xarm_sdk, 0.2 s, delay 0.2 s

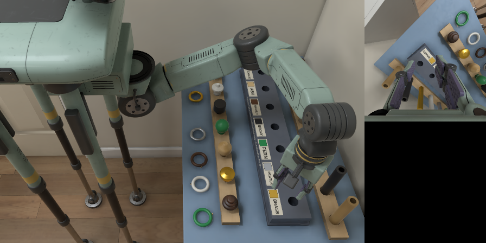R 619 -306 211, -1 0 -100, -76 65 1, 45. Base. Camera 356 -656 901, 1 62 -78, 100 -1 0
arm.set_servo_cartesian([619.2, -306.1, 210.7, 179.7, -0.4, -130.7])
arm.set_gripper_position(317)
base.move(0.0, 0.0, 0.0)

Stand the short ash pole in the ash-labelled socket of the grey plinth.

arm.set_servo_cartesian([717.1, -312.1, 195.4, 179.9, 0.0, -112.5])
